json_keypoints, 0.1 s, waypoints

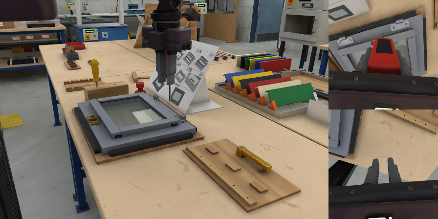R 347 -244 267, 1 1 -100, 42 -91 0, 17. L 507 55 244, 0 -1 -100, -35 -94 1, 42. Base. Camera 61 -838 452, 40 84 -37, 90 -43 0
{"right": {"points": [346.5, -244.5, 386.9, 339.3, -226.9, 267.0, 354.9, -260.3, 266.8]}, "left": {"points": [507.3, 55.4, 364.2, 496.0, 25.9, 244.4, 517.8, 83.7, 244.0]}, "base": [0.0, 0.0, 0.000]}

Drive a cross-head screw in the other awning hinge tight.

{"right": {"points": [346.4, -243.7, 386.7, 339.3, -226.1, 266.8, 354.9, -259.5, 266.7]}, "left": {"points": [509.0, 135.8, 362.6, 500.3, 110.3, 242.8, 518.2, 159.1, 242.4]}}
